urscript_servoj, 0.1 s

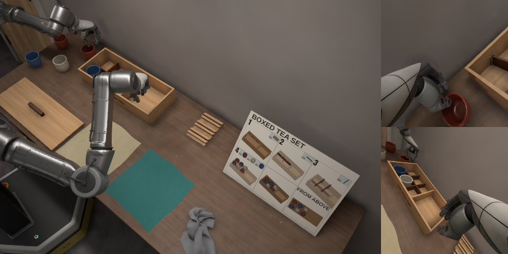R joints 38 71 -10 117 85 -82 9, 600 -369 222, 0 0 -100, 82 58 0, 21, tips 16 32 134, 25 69 135, 7 69 135, -11 43 71. L joints 64 53 -64 110 48 -79 72, 688 174 81, -8 0 -100, -100 -1 7, 21, tips 16 -32 135, 25 -69 135, 6 -70 135, -11 -43 71. Torso joints 635. Base. Camera 181 -1182 1300, 36 43 -83, 75 -66 -2
servoj([0.6558, 1.2465, -0.1750, 2.0339, 1.4775, -1.4359, 0.1570]) # right
rq_move(204) # right
set_thumb([0.016, 0.032, 0.134]) # right
set_index([0.025, 0.069, 0.135]) # right
set_middle([0.007, 0.069, 0.135]) # right
set_ring([-0.011, 0.043, 0.071]) # right
servoj([1.1101, 0.9169, -1.1167, 1.9275, 0.8381, -1.3833, 1.2610]) # left
rq_move(204) # left
set_thumb([0.016, -0.032, 0.135]) # left
set_index([0.025, -0.069, 0.135]) # left
set_middle([0.006, -0.070, 0.135]) # left
set_ring([-0.011, -0.043, 0.071]) # left
set_torso([0.635])
set_base([0.000, 0.000, 0.0000])

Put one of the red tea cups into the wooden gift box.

servoj([1.0943, 0.9096, -1.1235, 1.9207, 0.8173, -1.3714, 1.2635]) # left
set_index([0.025, -0.070, 0.135]) # left
set_ring([-0.012, -0.043, 0.071]) # left
set_base([0.000, 0.000, -0.0004])
